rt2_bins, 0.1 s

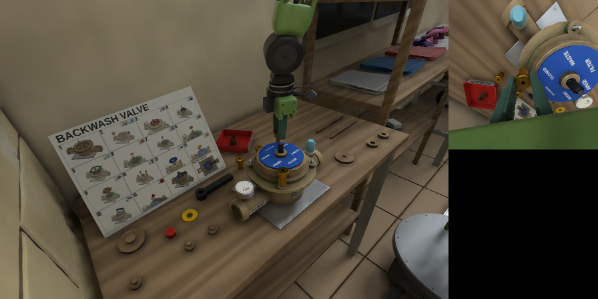R 794 -35 138, 0 0 -100, -17 99 0, 26. Base. Camera 911 567 529, 7 -82 -57, -99 -1 -11

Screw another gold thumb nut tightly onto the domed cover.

0 128 128 128 128 128 143 206 128 128 128
